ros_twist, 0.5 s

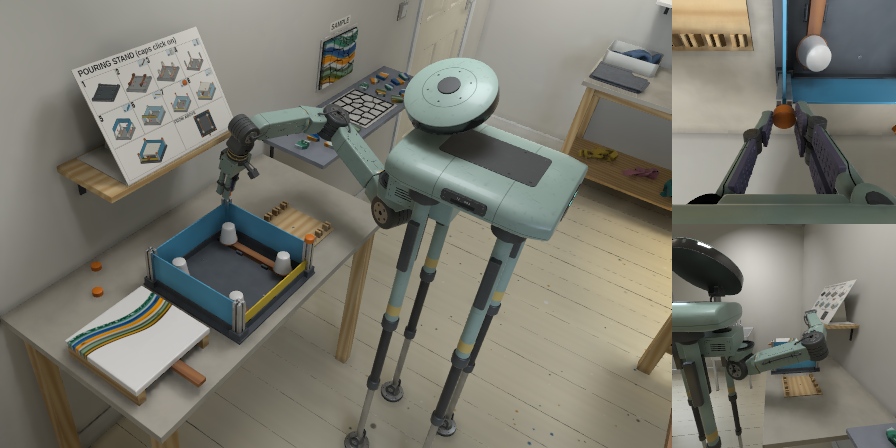R 699 227 997, 26 -1 -97, 1 100 -1, 28. Base. Camera -290 1376 2085, 36 -70 -62, -84 -53 11

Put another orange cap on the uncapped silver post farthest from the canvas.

twist: {linear: {x: 0.001, y: 0.000, z: -0.035}, angular: {x: 0.00, y: 0.00, z: 0.00}}
gripper: {position: 0.018}
cmd_vel: {linear: {x: 0.000, y: 0.000}, angular: {z: 0.000}}
